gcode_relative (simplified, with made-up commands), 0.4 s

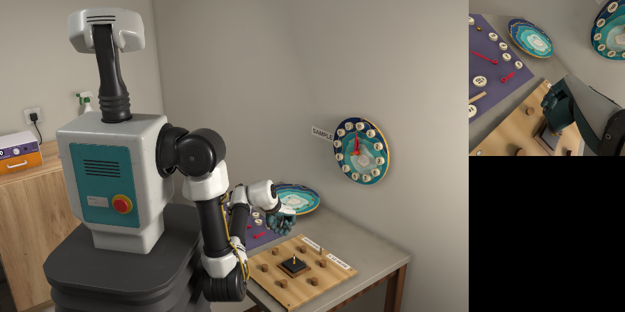R 374 -303 900, 0 1 -100, 90 -43 0, 0, tips 21 45 81, 20 45 119, 4 48 120, -12 54 120, -22 38 62. Base. Camera -855 -490 1729, 88 23 -41, 24 -97 -4

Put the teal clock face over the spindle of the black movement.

G91 G1 X-0.2 Y0.0 Z0.1
M100 (base) -17.0 -24.5 11.0
